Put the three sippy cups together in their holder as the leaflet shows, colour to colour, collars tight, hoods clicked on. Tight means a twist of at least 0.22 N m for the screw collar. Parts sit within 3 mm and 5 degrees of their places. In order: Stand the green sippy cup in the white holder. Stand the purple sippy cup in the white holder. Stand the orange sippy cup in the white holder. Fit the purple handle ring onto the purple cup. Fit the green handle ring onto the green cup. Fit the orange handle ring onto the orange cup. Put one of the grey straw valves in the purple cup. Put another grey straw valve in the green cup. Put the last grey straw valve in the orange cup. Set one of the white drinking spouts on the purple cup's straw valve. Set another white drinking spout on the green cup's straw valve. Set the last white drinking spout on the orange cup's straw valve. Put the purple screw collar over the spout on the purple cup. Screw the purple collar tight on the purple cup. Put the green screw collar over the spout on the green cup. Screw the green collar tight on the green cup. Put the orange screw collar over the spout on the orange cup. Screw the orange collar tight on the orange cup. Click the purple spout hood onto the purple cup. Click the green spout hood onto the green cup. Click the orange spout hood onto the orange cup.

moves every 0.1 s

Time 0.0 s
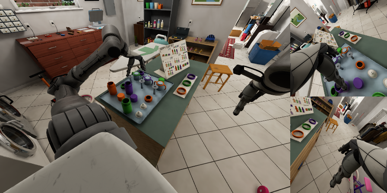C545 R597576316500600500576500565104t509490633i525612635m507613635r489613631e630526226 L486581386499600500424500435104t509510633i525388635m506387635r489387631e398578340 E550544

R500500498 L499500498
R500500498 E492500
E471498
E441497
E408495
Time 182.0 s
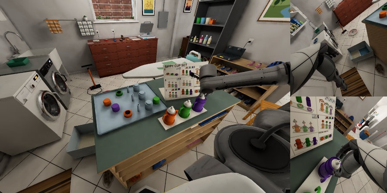C540 R602609382501600500583500556046t513519634i526581636m507582635r489544568e631524304 L341583253500600499545500411104t509510633i525388635m506387635r489387631e365580157 E473540

R500498498500462501500i500501500m500499501e512496467
R501499498500452501500
R501499498501448501500
R502500498501446501500
R501500498501453501500
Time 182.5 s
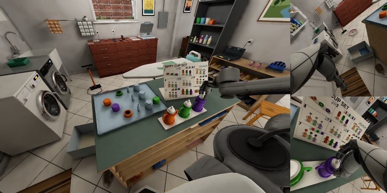C540 R601609382501600499508501600046t514520634i525582635m507582636r489543571e636521286 L341582253500600500545500411104t509510633i525388635m506387635r489387631e365580158 E473540

R501499499501463501500e500494490
R501498499500470501500
R501498499500473501500
R502499499500474501500
R502499500501475501500
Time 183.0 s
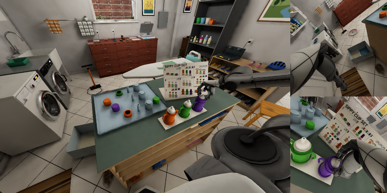C540 R602609382500600500455500589046t514520634i525582635m507582636r489543571e634516285 L341582253500600500545500411104t509510633i525388635m506387635r489387631e365579157 E473540

R500499500500475500500
R499499499499475500500
R499499498499471500500
R500499498499462500500
R500499499499456500500
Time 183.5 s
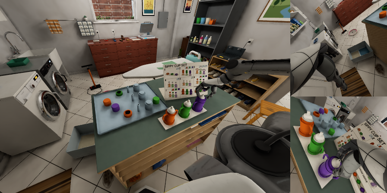C540 R602609382501600501413500549046t514520634i525582635m507582636r489543571e635522292 L341582253500600500545500411104t509510633i525388635m506387635r489387631e365580158 E473540

R499499500499457501500
R500499499499464501500
R500499499499479500500
hold
R501499497
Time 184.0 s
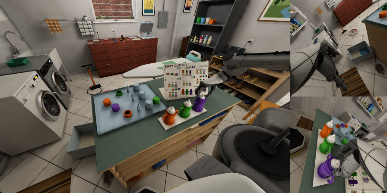C540 R602609382499600501400499509046t514520634i525582635m507582636r489543571e631524304 L341582253500600499545500411104t509510633i525388635m506387635r489387631e365580157 E473540

hold
hold
R500501499
R500507498
R500513497
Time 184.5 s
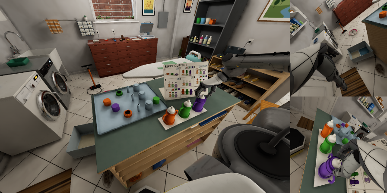C540 R602611382500600500400499509046t514520634i525582635m507581635r489543571e631525304 L341582253500600500545500411104t509510633i525388635m506387635r489387631e365580157 E473540

R500511498500503500500
R502509498500507500500t500501500
R502509498499517499500m500501502
R502509498499528499500m500502502
R503510498499537499500t501503500m500502503
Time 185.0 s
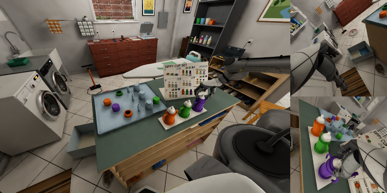C540 R602612382499600501408499540048t513518634i525582635m507581633r489543571e633524300 L341583253500600500545500411104t509510633i525388635m506387635r489387631e366580158 E473540

R504510498498542499500t501504500e509495471
R503510498499536499500m500502504e505493478
R502511498500527500500i500499500
R503512498499522500500m500502504
R503513498498521499500t501504500m500502504
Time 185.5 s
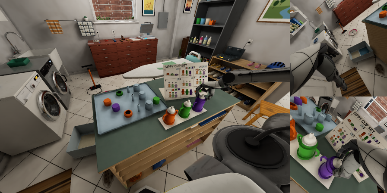C540 R602612383500600502444498583047t513519634i525582636m507582634r489543571e635519289 L341583253500600500545500411104t509510633i525388635m506387635r489387631e366580158 E473540

R503514498498520499500i500499500
R502515498498520500500m500502505e499499501
R502516497497520500500e504509499
R502517497497520501500i500499500
R502518498497520501500
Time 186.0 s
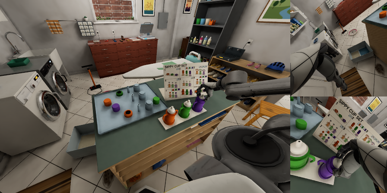C540 R602612383500600503474497596046t513520634i526582636m507582634r489543571e636519287 L341583253500600500545500411104t509510633i525388635m506387635r489387631e366580159 E473540

R502519498496524500500
R502520498496535501500
R502521499496544501500
R502521499496548501500m500501505
R502521499496547502500
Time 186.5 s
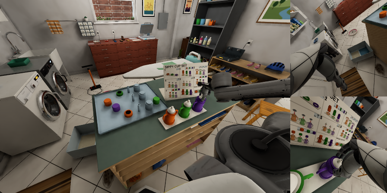C540 R602612384502600504547495588046t514520634i526582636m507582634r489543571e636523293 L341583253500600500545500411104t509510633i525388635m506387635r489387631e366580159 E473540

R502520499496541502500
R502520498495532502500
R502520497495518502500m499501506
hold
Ri500498500m498501506
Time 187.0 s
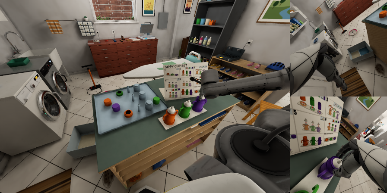C540 R602612384504600503576495565046t514520634i526582636m508583635r489543571e633525303 L341583253500600500545500411104t509510633i525388635m506387635r489387631e366580159 E473540

Ri500498499
R502519497m497501505
R502514497t500503501m497500505
R502510496496499504500
R503507496497490504500
